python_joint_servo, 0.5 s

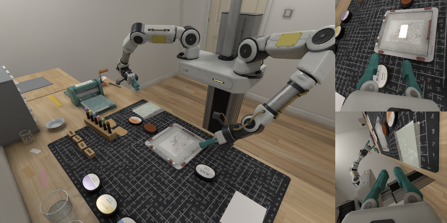R joints 41 80 -30 79 -123 -104 -89, 285 -396 114, 13 92 -38, -5 -37 -93, 12. L joints 71 68 40 119 -157 -20 -168, 400 201 106, 34 -66 -67, -90 -3 -43, 50. Torso joints 743. Camera 887 446 618, -60 -57 -56, -69 72 0
right.servo_j([0.718, 1.394, -0.519, 1.379, -2.144, -1.820, -1.557])
right.gripper.move(0.012)
left.servo_j([1.242, 1.186, 0.701, 2.078, -2.737, -0.344, -2.937])
left.gripper.move(0.050)
torso.move(0.743)

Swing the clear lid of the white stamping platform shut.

left.servo_j([1.256, 1.136, 0.707, 2.086, -2.731, -0.389, -2.921])
